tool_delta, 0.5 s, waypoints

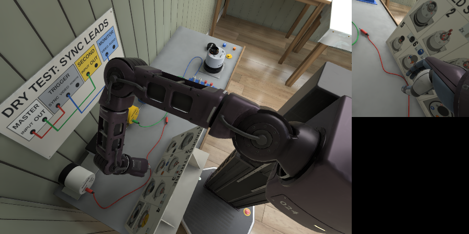R -111 745 198, -19 97 12, 98 19 2, 24, tips 13 21 105, 20 58 106, 5 58 105, -8 34 55, -18 33 50. Base. Camera 1644, 4 87 49, 100 -5 0

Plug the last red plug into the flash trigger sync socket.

R500499500500500500499t500500500i500500500m500500500r500501500l500500500 B431490500
